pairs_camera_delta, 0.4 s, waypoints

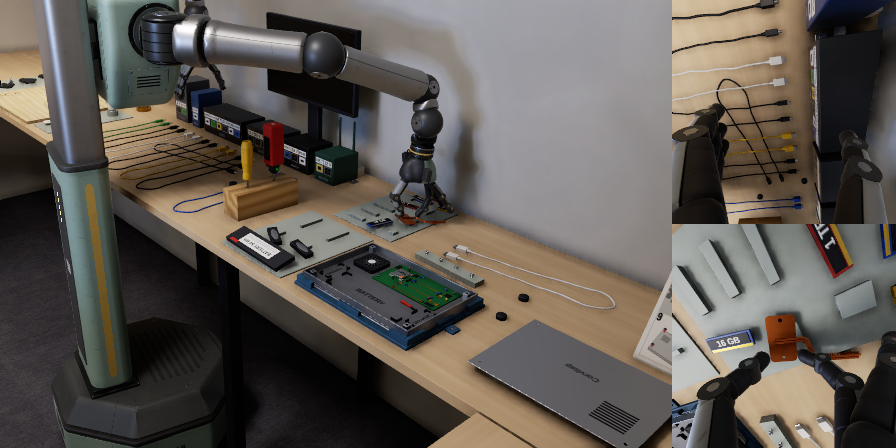R 188 -33 1765, -13 91 40, 93 -3 37, 32, tips 0 -26 145, 23 102 129, 0 24 147, -23 103 129. L -444 -446 2281, -2 90 43, 87 -20 46, 126, tips 0 76 145, 23 -74 147, 0 -74 147, -23 -74 147. Base. Camera 1532, 2 -91 -42

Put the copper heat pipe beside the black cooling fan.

R: position x=-1 y=+9 z=+4 rotation rx=+0.1 ry=-0.2 rz=+0.3 grip=-1 thumb thumb_x=+0 thumb_y=+0 thumb_z=+0 index index_x=+0 index_y=+0 index_z=+0 middle middle_x=+0 middle_y=+0 middle_z=+0 ring ring_x=+0 ring_y=+0 ring_z=+0 | L: position x=+0 y=+0 z=+0 | base forward=+0 left=+0 turn_left=+0.0
